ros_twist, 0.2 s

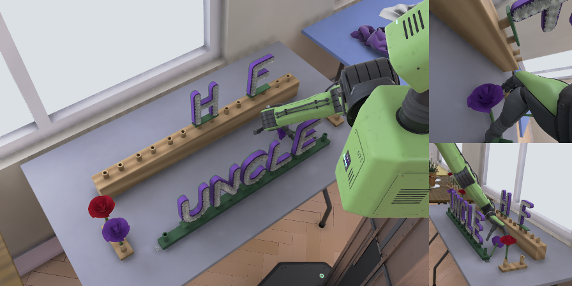R 96 -566 820, -60 0 -80, -5 -100 4, 96, tips 15 -9 124, 21 102 126, 4 103 125, -12 104 122. Base. Camera 414 485 2055, -1 -62 -79, -100 1 1

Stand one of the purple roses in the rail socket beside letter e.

twist: {linear: {x: 0.002, y: 0.000, z: -0.002}, angular: {x: 0.03, y: -0.01, z: -0.01}}
gripper: {position: 0.096}
thumb: {thumb_x: 0.000, thumb_y: 0.000, thumb_z: 0.000}
index: {index_x: 0.000, index_y: 0.000, index_z: 0.000}
middle: {middle_x: 0.000, middle_y: 0.000, middle_z: 0.000}
ring: {ring_x: 0.000, ring_y: 0.000, ring_z: 0.000}
cmd_vel: {linear: {x: 0.000, y: 0.000}, angular: {z: 0.00}}
